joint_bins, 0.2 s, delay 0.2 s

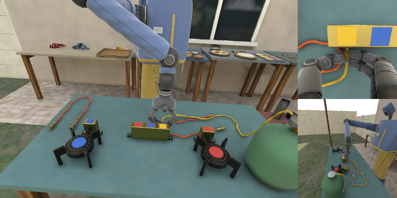R joints 104 20 -126 108 -57 -2 -87, 711 -55 39, 8 -1 -100, -15 -99 0, 9, tips 0 -18 158, 15 14 160, -15 14 160. Torso joints 768. Base. Camera 1338 -171 575, -86 6 -51, 4 100 4

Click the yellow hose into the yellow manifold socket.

128 128 128 124 128 130 125 0 128 128 128 128 128 128 128 128 128 128 128 128 128
